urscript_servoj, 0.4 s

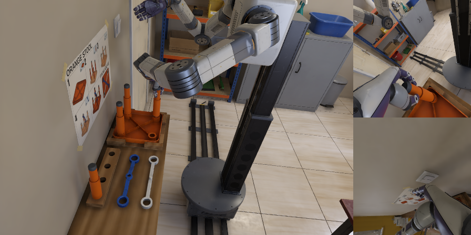R joints 26 32 -12 124 -105 56 -81, 505 -66 544, -3 99 14, 90 8 -43, 96, tips 15 -12 123, 21 106 124, 4 106 125, -13 107 122, -28 104 102. L joints 68 40 -96 98 104 -53 -66, 428 75 184, 0 0 -100, 37 93 0, 19, tips 16 -30 124, 23 -64 125, 6 -64 124, -10 -43 56, -22 -42 51. Torso joints 886. Base. Camera 347 1073 839, -2 -78 -62, -99 -5 10
servoj([0.4534, 0.5514, -0.2071, 2.1677, -1.8343, 0.9833, -1.4185]) # right
rq_move(0) # right
set_thumb([0.015, -0.012, 0.123]) # right
set_index([0.021, 0.106, 0.124]) # right
set_middle([0.004, 0.106, 0.125]) # right
set_ring([-0.013, 0.107, 0.122]) # right
set_little([-0.028, 0.104, 0.102]) # right
servoj([1.1785, 0.6910, -1.6726, 1.7101, 1.8204, -0.9174, -1.1531]) # left
rq_move(204) # left
set_thumb([0.016, -0.030, 0.124]) # left
set_index([0.023, -0.064, 0.125]) # left
set_middle([0.006, -0.064, 0.124]) # left
set_ring([-0.010, -0.043, 0.056]) # left
set_little([-0.022, -0.042, 0.051]) # left
set_torso([0.886])
set_base([0.000, 0.000, 0.0000])

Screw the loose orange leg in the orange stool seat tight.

servoj([0.4501, 0.5520, -0.2063, 2.1697, -1.8340, 0.9821, -1.4202]) # right
servoj([1.2256, 0.4232, -1.6907, 1.4338, 1.9181, -1.4603, -1.9224]) # left
rq_move(244) # left
set_thumb([0.015, -0.047, 0.118]) # left
set_index([0.022, -0.055, 0.122]) # left
set_middle([0.006, -0.057, 0.122]) # left
set_little([-0.021, -0.041, 0.052]) # left
set_torso([0.887])
set_base([0.000, 0.000, -0.0001])
